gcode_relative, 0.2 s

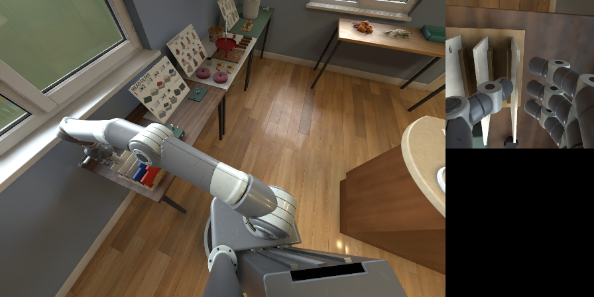R 421 705 881, 5 11 -99, 45 88 12, 16, tips 0 -21 176, 30 18 178, 0 18 178, -30 18 178. Base. Camera 7 151 1605, 51 -5 -86, -9 -100 0

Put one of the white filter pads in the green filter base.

G91 G1 X-0.8 Y-0.5 Z-13.8 A0.0 B0.0 C0.0 S15.5
